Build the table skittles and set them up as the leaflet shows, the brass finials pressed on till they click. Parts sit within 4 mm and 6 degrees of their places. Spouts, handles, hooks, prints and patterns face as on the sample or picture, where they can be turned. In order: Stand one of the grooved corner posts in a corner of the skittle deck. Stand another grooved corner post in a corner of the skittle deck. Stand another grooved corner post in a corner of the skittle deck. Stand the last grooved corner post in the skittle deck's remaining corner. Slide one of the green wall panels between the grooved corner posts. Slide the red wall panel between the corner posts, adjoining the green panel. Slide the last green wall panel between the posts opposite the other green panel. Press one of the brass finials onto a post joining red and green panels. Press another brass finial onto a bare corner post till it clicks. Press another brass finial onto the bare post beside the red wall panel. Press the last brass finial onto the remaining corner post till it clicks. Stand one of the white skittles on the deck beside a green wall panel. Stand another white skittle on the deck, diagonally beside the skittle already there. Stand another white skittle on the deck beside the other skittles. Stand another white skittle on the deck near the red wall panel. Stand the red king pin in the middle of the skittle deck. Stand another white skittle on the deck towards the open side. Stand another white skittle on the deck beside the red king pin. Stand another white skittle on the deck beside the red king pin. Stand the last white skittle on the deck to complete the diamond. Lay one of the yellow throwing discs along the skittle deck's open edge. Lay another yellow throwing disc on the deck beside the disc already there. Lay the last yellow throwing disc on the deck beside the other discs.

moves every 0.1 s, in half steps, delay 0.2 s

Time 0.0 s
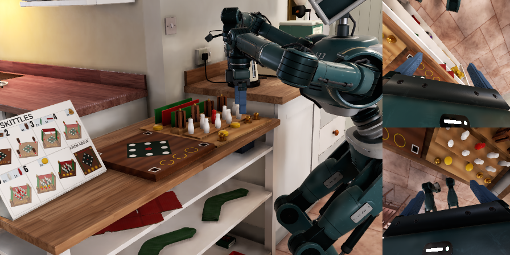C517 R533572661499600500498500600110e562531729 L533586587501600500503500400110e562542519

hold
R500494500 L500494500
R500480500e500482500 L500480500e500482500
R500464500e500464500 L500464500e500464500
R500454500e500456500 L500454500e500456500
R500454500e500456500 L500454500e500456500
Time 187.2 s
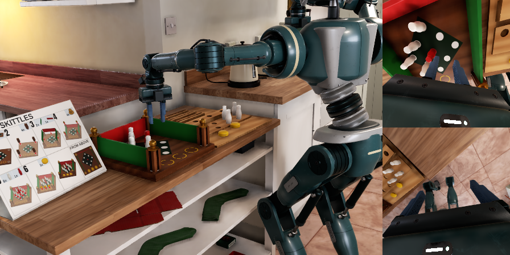C517 R612559745500600501588500548110e686517749 L466608636500600499591501541035e509542576

L577498574501502498500
L576498576
L576500576
L577500574500502500500
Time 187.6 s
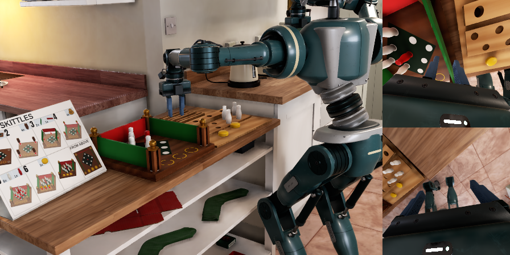C517 R612559745500600501588500548110e686517749 L483607652500600499592500539035e503544583

L575500573
L574500575
L576502576501502498500
L577502574e474520591
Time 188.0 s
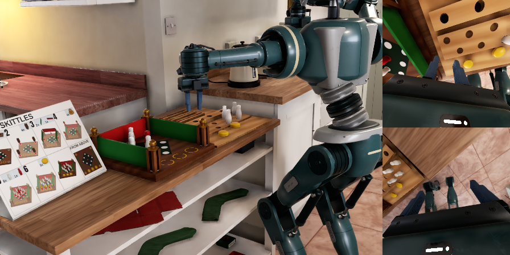C517 R612559745500600501588500548110e686517749 L499607669499600499592501539035e496550597

L575502573
L574502575500502500500
L575506573
L570510570
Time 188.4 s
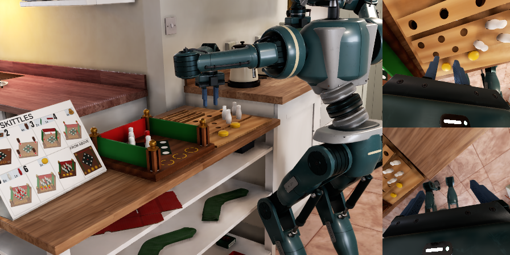C517 R612559745500600501588500547110e686518749 L516608686500600499593500537035e491554618

L558512555501502498500
L539512537
L519510518
hold
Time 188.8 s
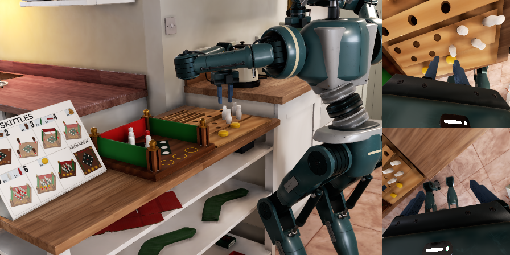C517 R612559745500600501588500548110e686518749 L529610699500600499593500536035e492558634

hold
L500500500
hold
hold
hold
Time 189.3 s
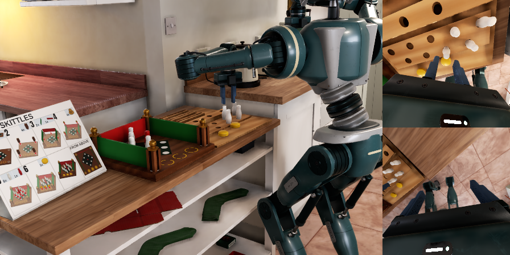C517 R612559745500600501588500548110e686518749 L532611701500600500593500536035e492559637

L500518500
L500538500
L499542502
L500538500
L500530500
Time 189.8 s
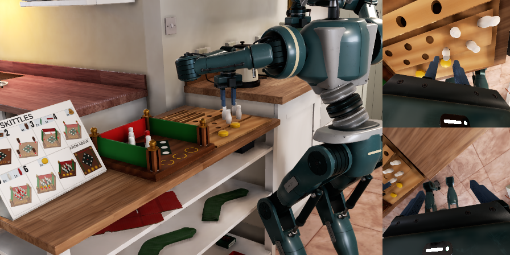C517 R612559745500600501588500548110e686518749 L532615701500600500593500536035e492561637

L500522500
hold
L500502500
hold
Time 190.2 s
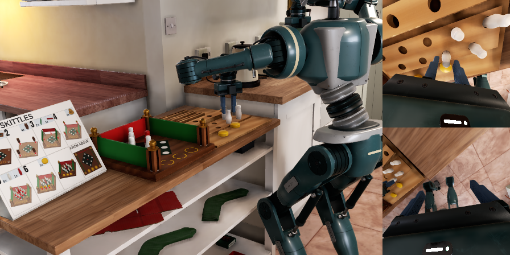C517 R612559745500600501588500547110e686518749 L532622701500600499593500536035e493563637

hold
L500500500500500500477
hold
hold
hold
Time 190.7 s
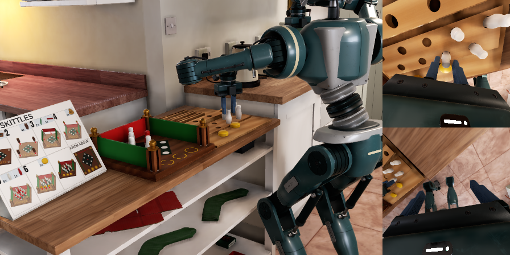C517 R612559745500600501588500548110e686518749 L532622701500600500593500536026e493563637

hold
hold
L500496500500500500494
L500490500
L500478500
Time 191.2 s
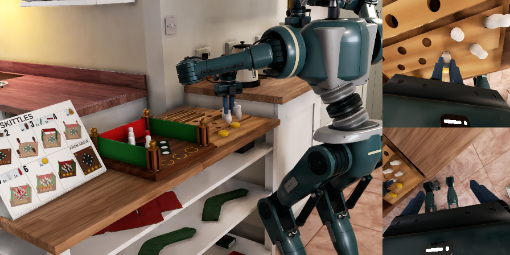C517 R612559745500600501588500548110e686518749 L532622701500600500593500536016e493563637

L500466500
L498462496
L493466491e497480493
L486460480e493474477
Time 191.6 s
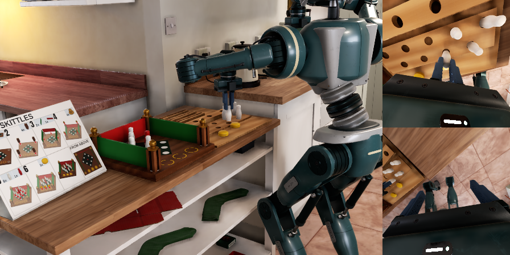C517 R612559745500600501588500548110e686518749 L531616701500600500593500536015e493562637

L475444464500498500500
L465436449
L456438437
L449450425497498501500
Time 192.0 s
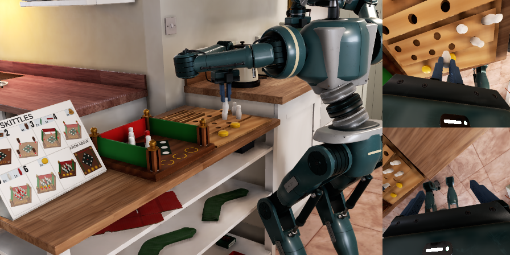C517 R612559745500600501588500548110e686518749 L526604694500600500593500537015e491555627

L445462421
L442474417
L441486416500498500500
L440494413
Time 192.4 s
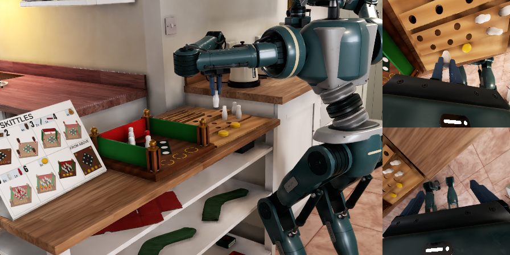C517 R612559745500600501588500548110e686518749 L514595676500600500593500538015e493550605

L440498413
L441500416
L439500415499498502500
L439500415e556488426
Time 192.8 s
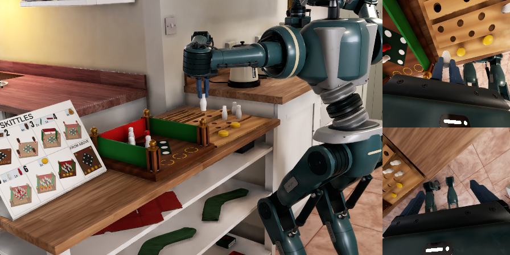C517 R612559745500600501588500548110e686518749 L503594659500600500592500539015e501546587

L440500413500498500500e554494441
L439502415e550492451
L439504415e545494459
L441508416499498502500
